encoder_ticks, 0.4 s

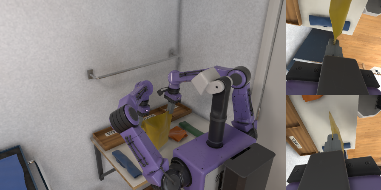R joints 169 2 20 99 21 -80 131, 467 -114 271, 5 10 -99, -100 -1 -5, 2. L joints 150 20 51 95 -12 -105 -6, 466 113 273, 6 17 -98, -100 1 -6, 2. Torso joints 679. Base. Camera -462 694 1001, 74 -49 -45, -57 -82 -3
3976,2076,2273,3174,2288,1141,3542,2,3754,2274,2629,3131,1916,859,1979,2,679,0,0,2048

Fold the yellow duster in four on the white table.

3975,2079,2277,3175,2281,1139,3549,0,3756,2271,2627,3132,1921,858,1988,0,679,0,0,2048
